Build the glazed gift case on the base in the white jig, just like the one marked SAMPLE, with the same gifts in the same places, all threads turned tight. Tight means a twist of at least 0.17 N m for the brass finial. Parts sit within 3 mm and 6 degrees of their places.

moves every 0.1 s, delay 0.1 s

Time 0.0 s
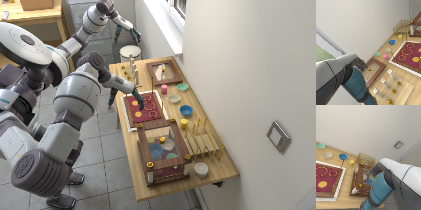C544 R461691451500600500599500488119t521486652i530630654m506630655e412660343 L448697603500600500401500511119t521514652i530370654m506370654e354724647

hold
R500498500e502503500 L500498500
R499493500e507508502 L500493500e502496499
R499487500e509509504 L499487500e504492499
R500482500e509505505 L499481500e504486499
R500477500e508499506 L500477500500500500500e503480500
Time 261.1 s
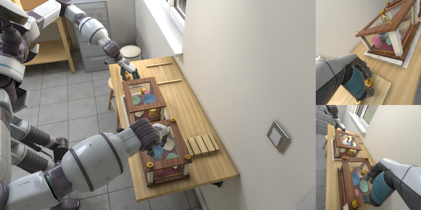C544 R496706401500600500550500586042t521527653i534589655m509589654e393653314 L452758576501600501404501526035t521470653i534414655m509415654e341657645

hold
Lt500495500i500505500m500504500
Lt500496500i500505500m500505500
Lt500496500i500505500m500505500
Lt500496500i500505500m500505500
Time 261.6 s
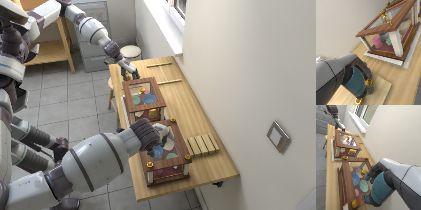C544 R496706400500600500550500586042t521527653i534589655m509589654e393653314 L452758576502600501404501526023t522463653i534421655m509419654e341657645

Lt500496500i500505500m500505500
Lt500501500i500505500m500499500
Lt500498499i499501499m500500499
Lt500493498i499502499m500502499
Lt501488497i499503499m500503499
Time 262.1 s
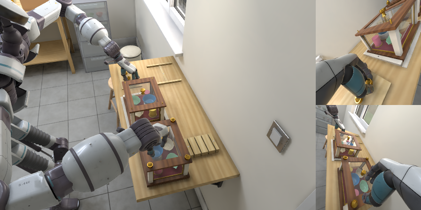C544 R496706401500600500550500586042t521527653i534589655m509589654e393653315 L452758577500600501403500526017t522462653i534425655m509423654e341657645

L501499500i499504499
L501490500500499500500i499505498m500505498
L502478499500497500500i499506498
L504467494500491500500e498491501
L507461487500486500500m499505499e507489499
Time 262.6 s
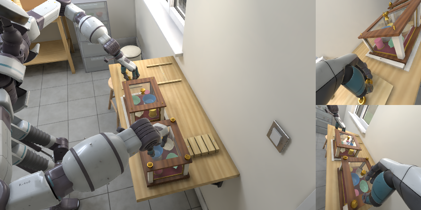C544 R496706401500600500550500586042t521527653i534589655m509589654e393653315 L453752576501600501403500522015t522460653i534425654m509423654e340656645

L513458479500483500500e518490497
L517459473500481501500e532490493
L520463468501479501500e544491489
L522466466501478500500e552489484
L523469464501477500500e559488479
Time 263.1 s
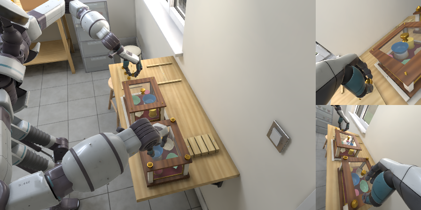C544 R496706401500600500550500586042t521527653i534589655m509589654e393653314 L460731563500600500401500488014t522460653i534426654m508424654e352651642

L523472462501476501500e564488473
L524474460501476501500e567488466
L526474460501475500500e567487460
L526479459501475500500e566489455
L527479458501475500500e563490451
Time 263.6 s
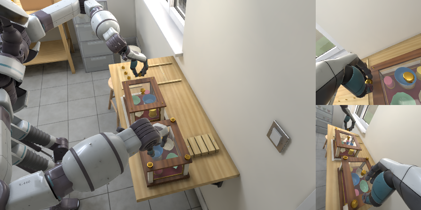C544 R496706401500600500550500586042t521527653i534589655m509589654e393653315 L473716543500600499416500446014t522460653i534426654m508424654e384644627

L526481457501475501500e560493446
L526483456501475501500e556492442
L527487455501475500500e551477437
L528489455501476500500e545461431
L528490456501476500500e538456427
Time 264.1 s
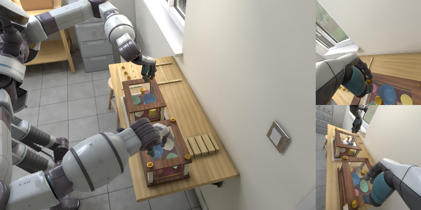C544 R496706401500600500550500586042t521527653i534589655m509589654e393653315 L487708520500600499449499414014t522460653i534426654m508424654e414638599

L528493456501477500500e532464426
L528500456501478500500e529485428
L527507458501480500500e526509436
L523519464500482499500e521522447
L517530472500484499500e517528455
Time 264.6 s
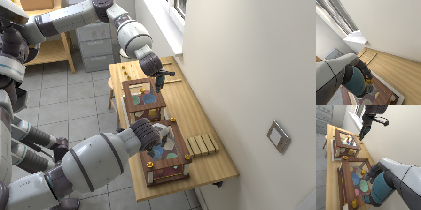C544 R496706400500600500550500586042t521527653i534589655m509589654e393653314 L501708497500600500488500401014t522460653i534426654m508424654e431626561

L510529484500489499500e510523472
L503525494500494499500
L500514500500497499500
hold
hold
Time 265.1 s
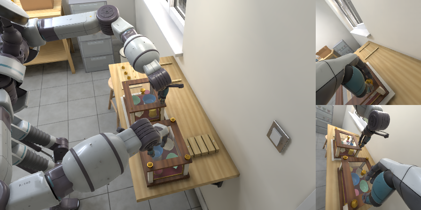C544 R496706401500600500550500586042t521527653i534589655m509589654e393653314 L505720491500600500504500400014t522460653i534426654m508424654e436637547

hold
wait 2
L500500500
hold
hold
L501501499
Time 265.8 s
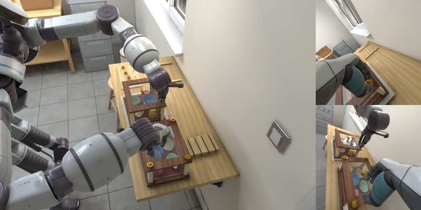C544 R496706401500600500550500586042t521527653i534589655m509589654e393653314 L505720491500600500504500400014t522460653i534426654m508424654e436637548

L501503498
L501504498
L500504499
L500504500
L500504500
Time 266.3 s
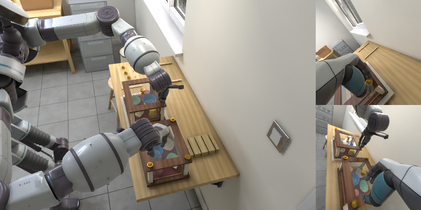C544 R496706401500600500550500586042t521527653i534589655m509589654e393653314 L505721490500600500504500400014t522460653i534426654m508425654e436638547

hold
hold
hold
L500502501
L501500501
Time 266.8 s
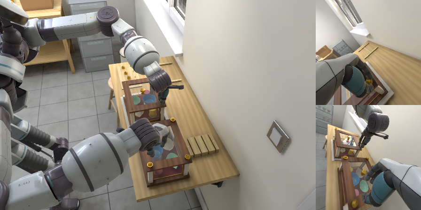C544 R496706401500600500550500586042t521527653i534589655m509589654e393653314 L505722490501600500504500400014t522460653i534426654m508425654e436639547

L500500501
hold
L499501501
L499500500
L499500499
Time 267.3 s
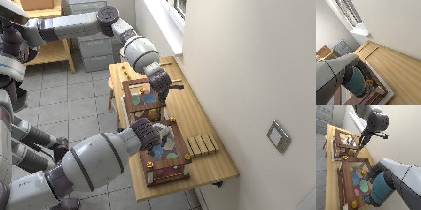C544 R496706401500600500550500586042t521527653i534589655m509589654e393653315 L505722491500600500504500400014t522460653i534425654m508425654e436639547

L499499498
L500500498
L501499498
L502499498
L502500499
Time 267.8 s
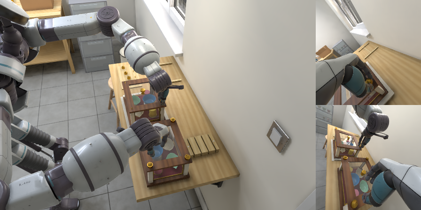C544 R496706401500600500550500586042t521527653i534589655m509589654e393653315 L505722490500600500504500400014t522459653i534425655m508424654e436639547

L501500500
L501500501
L500500501
L499500501t500493498i499505498m501503498
L498499501t500495499i499504499m501502499
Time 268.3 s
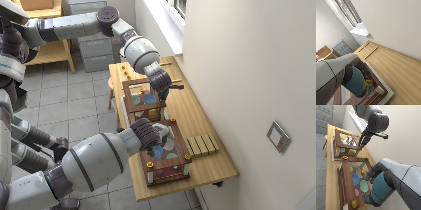C544 R496706401500600500550500586042t521527653i534589655m509589654e392653314 L505722490500600500504500400014t521459653i534425655m508424654e436639547

L497499500
L498500498t501494499
L499500497
L501501497
L502501497t501493498i499505498m500504498
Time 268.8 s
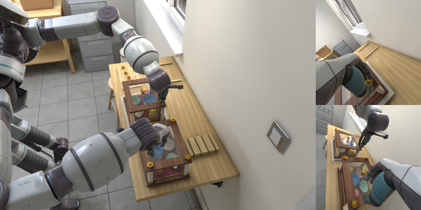C544 R496706401500600500550500586042t521527653i534589655m509589654e393653315 L505721490501600500504500400015t521460653i534425655m509424654e436639547

L503501499
L503501501t502491497i499505498
L501502502t501494498i499503499m500502499
L499504502
L498504501
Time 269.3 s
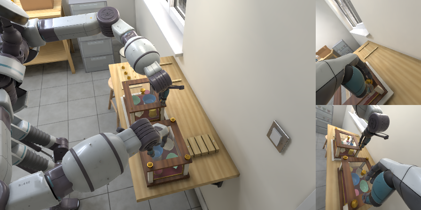C544 R496706401500600500550500586042t521527653i534589655m509589654e393653314 L505722490500600500504500400015t521460653i534426654m509425653e436639546

Lt502492498i499504499
Lt502491498m500503499
Lt502490498i499505499
hold
L500500501e500496499
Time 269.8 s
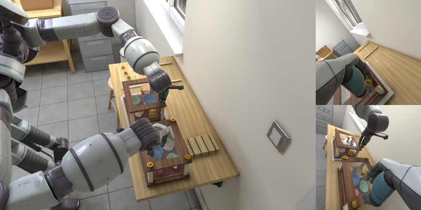C544 R496706401500600500550500586042t521527653i534589655m509589654e393653315 L505722490501600500504500400014t521460653i533426654m509425653e436639547

L500497501
L500495500
L500495500
L500496500
hold
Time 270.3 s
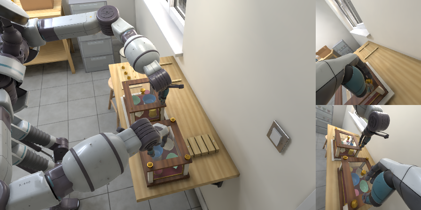C544 R496706401500600500550500586042t521527653i534589655m509589654e393653315 L505720490500600500504500400014t522460653i533425655m509424653e436638547

hold
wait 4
L499501499500500499500
L499502499501500498500
L500503500
L500504500
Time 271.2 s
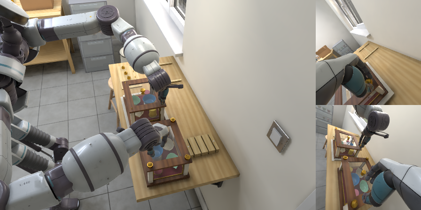C544 R496706401500600500550500586042t521527653i534589655m509589654e393653314 L505721490502600500504500400014t522460653i533425655m509424653e436638547

L500504500
L500504500
hold
hold
hold
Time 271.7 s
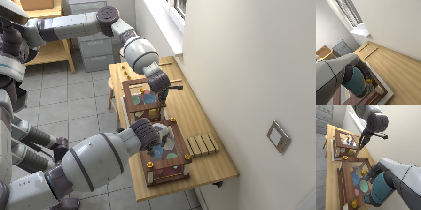C544 R496706401500600500550500586042t521527653i534589655m509589654e393653314 L505722490502600501504501400014t522460653i533425655m509424653e436638547

L501500500
L501499501
L500499501
hold
L499499500
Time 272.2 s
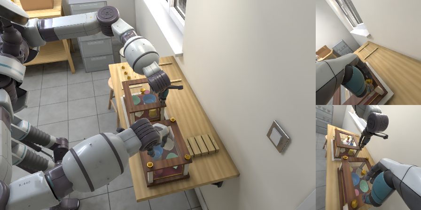C544 R496706401500600500550500586042t521527653i534589655m509589654e393653314 L505722490502600501504501400014t522460653i533425655m509424653e436638547

L498500500
L499500499
L500500498
L501500498
L501500499
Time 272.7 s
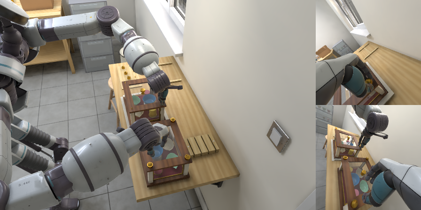C544 R496706401500600500550500586042t521527653i534589655m509589654e393653314 L505722490502600501504501400014t522460653i533425655m509424653e436638547

L502500500
hold
L501500501
L500500502
L499499502
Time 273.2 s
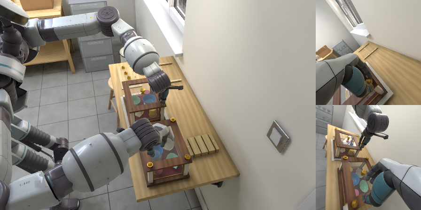C544 R496706401500600500550500586042t521527653i534589655m509589654e393653314 L505722490502600501504501400014t522460653i533425655m509424653e436639546

L498499502
L498500501
L498500499
L498500498
L499500497
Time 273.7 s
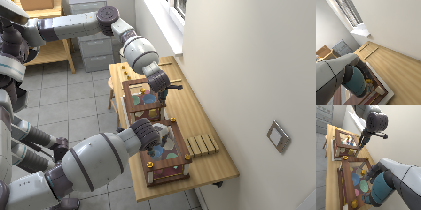C544 R496706401500600500550500586042t521527653i534589655m509589654e393653314 L505722490502600501504501400014t522460653i533425655m509424653e436638547

L501500497
L503500498
L503500500
L503500501i499506498m499503500
L500501502
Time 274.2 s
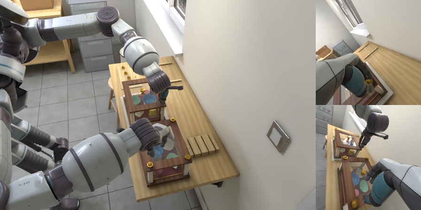C544 R496706401500600500550500586042t521527653i534589655m509589654e393653314 L505722489502600501504501400014t522460653i533425655m509424653e436639546

L498503501
L498503501
hold
hold
hold
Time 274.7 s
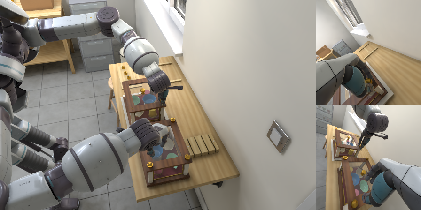C544 R496706401500600500550500586042t521527653i534589655m509589654e393653314 L505722490502600501503501400014t522459653i534425655m508425654e436639547

L500500500
L500497500
L500496500e499494500
L500494500
hold
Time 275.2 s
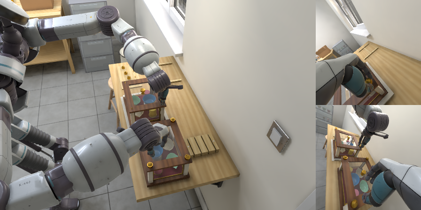C544 R496706401500600500550500586042t521527653i534589655m509589654e393653315 L505721490502600501504501400014t522459653i534425655m508425654e436638547

hold
hold
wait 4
L501500500500500501500
L502501500500500503500
L502502500
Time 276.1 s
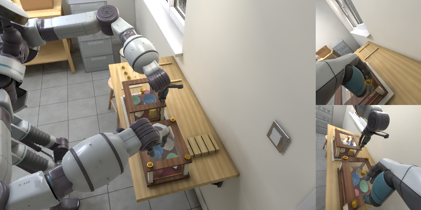C544 R496706401500600500550500586042t521527653i534589655m509589654e393653314 L505720490502600501504501400014t522459653i534425655m508425654e436637546

L500504500
L500504500
L500504500e501508501
Le501508501
hold
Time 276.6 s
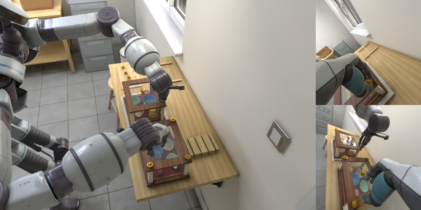C544 R496706401500600500550500586042t521527653i534589655m509589654e393653314 L505722490499600501504501400014t522459653i534425655m508425654e436640546

hold
hold
L499503501500501500500t501489497i499507498m500503498
L499504502499502499500t501488497m500504498
L499504502499504499500t501488496
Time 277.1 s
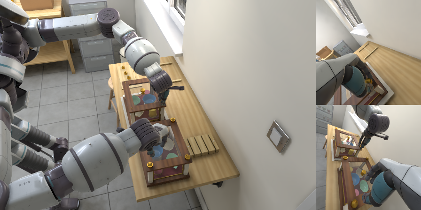C544 R496706401500600500550500586042t521527653i534589655m509589654e393653314 L505722490500600501503501400014t522459653i534425654m508425654e436641546

L499504502499507500500i499507498
L500504502500514500500
L500503501500522500500
L501500500499536500500e492482526
L500498500499548500500
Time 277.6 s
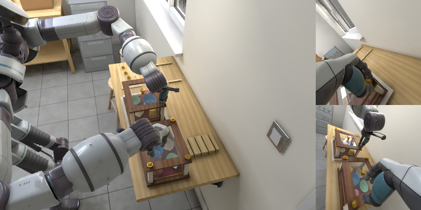C544 R496707401500600500550500586042t521527653i534589655m509589654e393653314 L505724490500600500482500402013t521459652i534426655m508425654e435639552

L499498500499553499500e484481544
L499499500499554499500
L499499501499554500500e478491551
L499500501499554500500e477496549
L499499501498551500500
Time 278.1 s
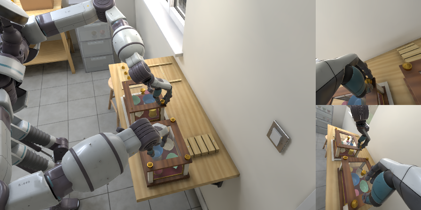C544 R496706401500600500550500586042t521527653i534589655m509589654e392653314 L505723490500600501409500458013t520459652i534426655m508424654e427630574

L499499501498547500500e480501537
L499499501498541500500e484493525
L500499500498534500500e489492515
L500499500498529500500t503489497i498508497m500505498
L500499500498527500500
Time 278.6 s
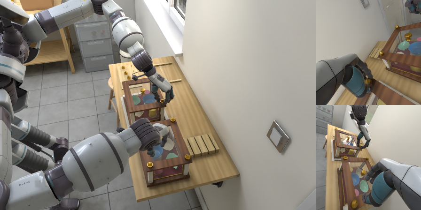C544 R496706401500600500550500586042t521527653i534589655m509589654e393653314 L505723491500600502407500537013t521459652i534426655m508424654e419628589

L500499500498525501500
L500499500498524501500e499516507
L500500499498517500500
L500499499499508500500
hold
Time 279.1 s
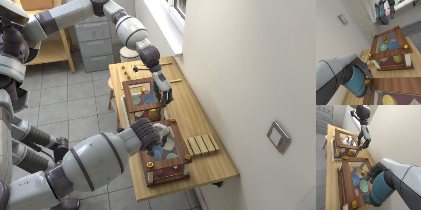C544 R496707401500600500550500586042t521527653i534589655m509589654e393653315 L505723491500600500432501573013t521459652i534426654m508424654e417633593

hold
hold
Lt504488497
hold
hold
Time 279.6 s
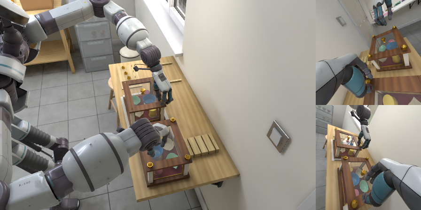C544 R496706401500600500550500586042t521527653i534589655m509589654e393653314 L505723491500600499433501574013t521459652i534427654m508425654e417634593

Lt503491498i499505498m500503499
Lt501497500i500501500m500501500
Lt499500500i500499500m500499500
Lt500501500
Li500499500m500499500
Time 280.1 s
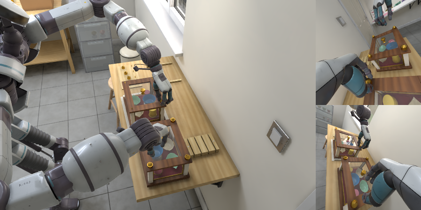C544 R496706401500600500550500586042t521527653i534589655m509589654e393653314 L505723491500600499433501574015t521461653i534426655m508424654e417634593

Lt501501500i500499500m500499500
Lt501503499i500496500m500496500
Lt500504499i500495500m500494500
Lm500496500
Lt500502500i500497500
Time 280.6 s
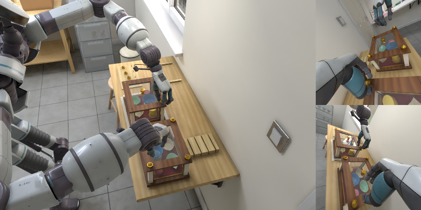C544 R496706401500600500550500586042t521527653i534589655m509589654e393653314 L504723491500600499433500574023t521464652i534422654m508420654e417634593

Lt500501501
Lm501500500
Li499499500
Lt501500500
hold
Rt500502500i500498500m500498500 L500498500t501502500i500497500m500497500
Rt500505500i500495500m500495500 L500488500t500504500i500496500m500496500
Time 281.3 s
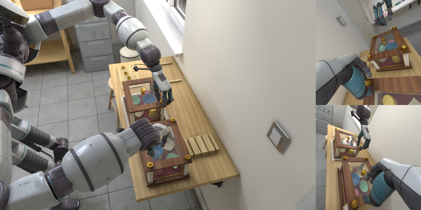C544 R496706401500600500550500586042t521527653i534589655m509589654e393653314 L504723491500600500433500574028t521466653i533418654m509418654e417634593

L498476503501498500500e495482502
Rt500504500i500495500m500495500 L492470515501494500500e486473511
Rt500501500i500499500m500500501 L484472527500490500500e477471521
Rt500503500i500498500m500498500 L477483538500487500500e471477528
Rt500501500 L474492544500486500500e467481531
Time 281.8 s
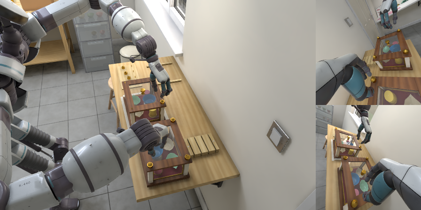C544 R496706400500600500550500586032t521532653i534583655m509584655e393653314 L500710499501600500425500567035t521470653i533414654m509414654e411624598

Rt500501500 L474500546500485501500e466486531
Rt500506499i500496499m500496499 L474504545500485501500e466494531
Rt500501500i500499500m500499500 L475504544500484500500e465496530
Rt500503500i500499500m500499500 L474508544500483501500
Rt500498500i500501500m500501500 L474509544501483501500
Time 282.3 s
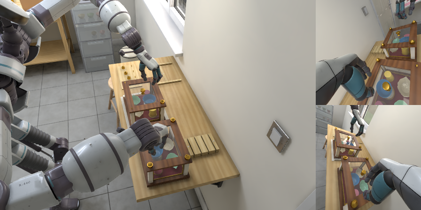C544 R496706401500600500550500586024t521536653i534581654m509581654e393653314 L486711523501600499409501542035t521470653i533414654m509414654e393619615

Rt500499500i500501500m500501500 L474511544501482501500e467510526
L475513544501482500500e466511525
R500500502500499500500 L475513544501482500500e466512523
R501502512500494500500 L475515543500482501500e467514521
R502503525500489500500 L475516543500482501500e467515519
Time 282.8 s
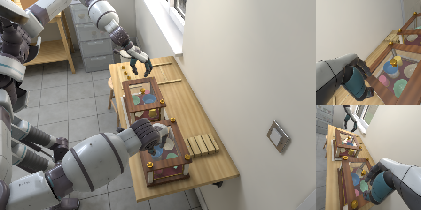C544 R496706401500600500549500587026t521535653i534582654m509582654e393653315 L473717547501600500400501510035t521470653i533414654m509414654e374624630

R504504538500483500500 L476518543501482501500e467514518
R505506546499477500500e542509523 L476522542501483501500
R506503550500474500500e546504528 L478518542501483500500e466527516
R505503549500473500500e547504532 L477520541501484500500
R503507547500472501500 L475527541501484501500
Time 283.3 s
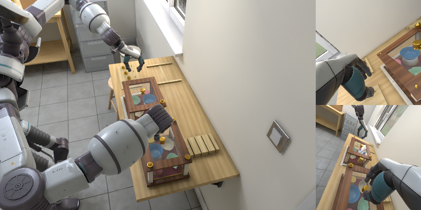C544 R499709423500600500512500599026t521535653i534582654m509582654e410656324 L460727570501600499403501477035t521470653i533414654m509414654e355635640

R504503546500472500500 L478526538501485500500
R504505544500473500500 L480531535501486500500
R504504543500473500500 L483532529500488501500
R504504544499472501500e540505547 L489529519500491501500
R504505544499472501500e539503551 L494522510501494500500e498515501
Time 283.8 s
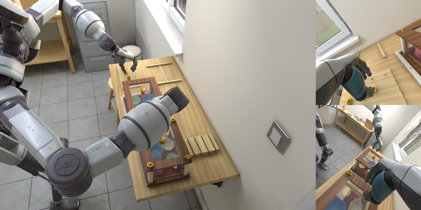C544 R501711447501600501461499592027t521535653i534582654m509582654e434661344 L449743589501600500412500453035t521470653i533414654m509414654e341646645

R505505545500473500500e537503553 L498512504
R504506545499473500500e534504556
R504503547499472500500e532503561
R504503548499473500500e528501563
R504505548499475500500e524501563
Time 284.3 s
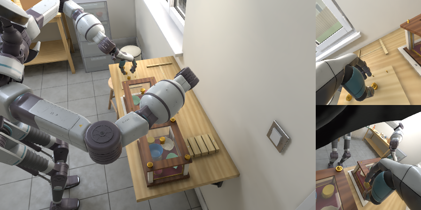C544 R503713472500600501420499560027t521535653i534582654m509582654e453663373 L448747590501600501413501450035t521470653i533414654m509414654e341650645

R504504546499478500500e519499560
R503504536499483499500
R502502524499489499500
R501500511500495499500
R500500503
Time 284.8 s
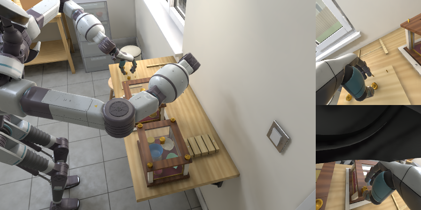C544 R505715491499600501405499532027t521535653i534582654m509582654e462663401 L448747591501600501413501450035t521470653i533414654m509414654e341650645

R500500499
hold
hold
hold
hold
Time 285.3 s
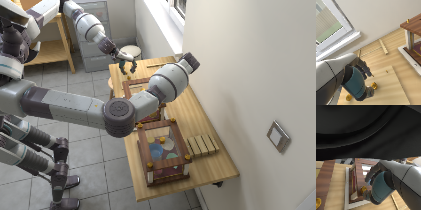C544 R505715491500600501405500532027t521535653i534582654m509582654e463664402 L448747590501600501413501450035t521470653i533414654m509414654e341650645

hold
L500508500
L500516500
L500520501499499500500
L500519501
L500517500500500500500
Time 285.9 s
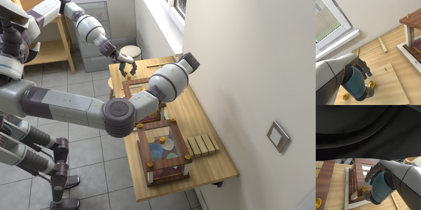C544 R505715491500600501405500532027t521535653i534582654m509582654e462664402 L449752591501600500414501450035t521470653i533414654m509414654e342652645

L500514500e505504499
L500509500e504501499
Le501500500
hold
hold
